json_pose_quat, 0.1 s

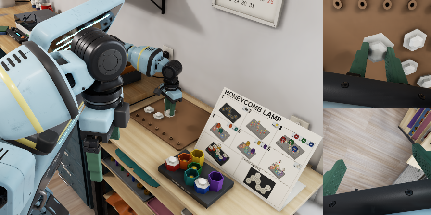R 349 -254 500, 0 0 -100, 0 100 0, 110. L 398 514 92, 1 -1 -100, -63 77 -1, 27. Base. Camera 509 -712 927, -10 83 -55, 99 15 4
{"right": {"position": [0.349, -0.254, 0.500], "rotation": [0.001, 0.000, 1.000, 0.001], "gripper": 0.110}, "left": {"position": [0.398, 0.514, 0.092], "rotation": [0.002, -0.337, 0.941, -0.004], "gripper": 0.027}, "base": [0.000, 0.000, 0.000]}

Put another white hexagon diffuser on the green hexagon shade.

{"right": {"position": [0.350, -0.254, 0.500]}, "left": {"position": [0.406, 0.491, 0.114], "rotation": [0.002, -0.258, 0.966, -0.004], "gripper": 0.021}}
